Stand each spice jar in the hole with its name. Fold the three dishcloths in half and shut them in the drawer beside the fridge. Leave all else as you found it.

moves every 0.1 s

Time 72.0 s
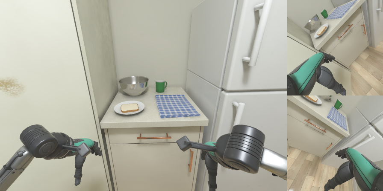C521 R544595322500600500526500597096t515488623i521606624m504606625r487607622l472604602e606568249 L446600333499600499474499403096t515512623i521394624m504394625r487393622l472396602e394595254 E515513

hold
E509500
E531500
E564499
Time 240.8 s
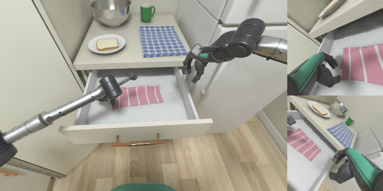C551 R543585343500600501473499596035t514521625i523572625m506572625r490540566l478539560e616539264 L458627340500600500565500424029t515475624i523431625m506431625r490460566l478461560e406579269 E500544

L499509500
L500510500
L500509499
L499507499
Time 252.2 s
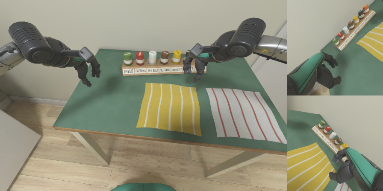C551 R543585343499600501473499596035t514521625i523572625m506572625r490540566l478539560e616539264 L451585335500600500480500402035t514479624i524428625m506428625r490460566l478461560e381556258 E500544

B497478474
B498483479
B499487485
B500492491
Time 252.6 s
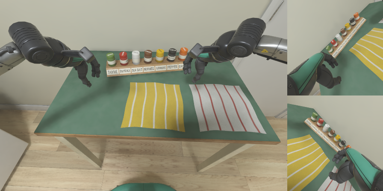C551 R543585343500600501473499596035t514521625i523572625m506572625r490540566l478539560e616539264 L451585335500600500480500402035t514479624i524428625m506428625r490460566l478461560e381556258 E500544

hold
hold
hold
hold
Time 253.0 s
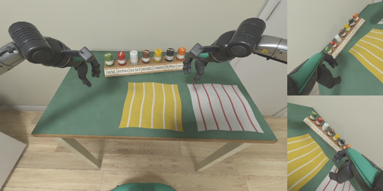C551 R543585343500600501473499596035t514521625i523572625m506572625r490540566l478539560e617539264 L451585335500600500480500402035t514479624i524428625m506428625r490460566l478461560e382556258 E500544

hold
hold
hold
hold
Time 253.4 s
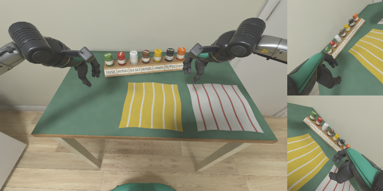C551 R543585343500600501473499596035t514521625i523572625m506572625r490540566l478539560e616539264 L451585335500600500480500402035t514479624i524428625m506428625r490460566l478461560e381556258 E500544

R499504498500501500500 L505504500
R498510496 L512509501500501500500
R497516495500502500500 L518514503
R496519494500503500500 L522518504500501500500
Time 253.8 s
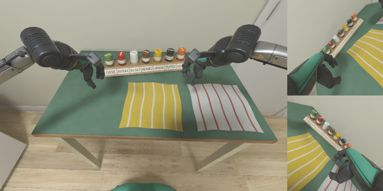C551 R542589342500600501475499597035t514521625i523572625m506572625r490540566l478539560e616540264 L455588335500600500479500402035t514479624i524428625m506428625r490460566l478461560e384559261 E500544

R495523493500504500500 L526521503500502500500
R494524492500504500500 L529522503500502500500
R494525492500504500500 L530523504501502500500
R495525493500504500500 L530524504501502500500
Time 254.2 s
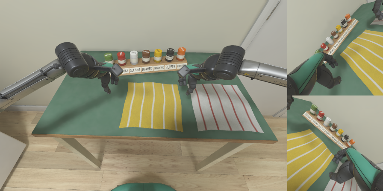C551 R540599338500600501481499598035t514521625i523572625m506572625r490540566l478539560e616544265 L468598337500600500476500403035t514479624i524428625m506428625r490460566l478461560e392566266 E500544

R494525494500503500500 L528525503500502500500
R493525495500503500500 L526525503500502500500
R493524497 L521525502
R493521500 L515525501
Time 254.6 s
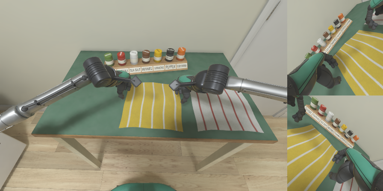C551 R537610336500600500485500599035t514521625i523572625m506572625r490540566l478539560e613548267 L479609338500600500473500404035t514479624i524428625m506428625r490460566l478461560e400573270 E500544

R495516500 L510521500
R496511500 L506515500
R498505500500500500500 L502508500
hold
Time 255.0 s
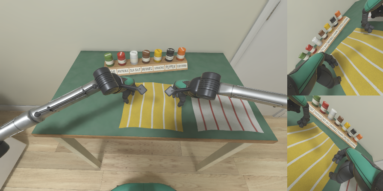C551 R535615336500600500485500599035t514521625i523572625m506572625r490540566l478539560e612551268 L482616338500600500473500404035t514479624i524428625m506428625r490460566l478461560e403576270 E500544

R500500500
hold
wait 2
L501499500
R501499500
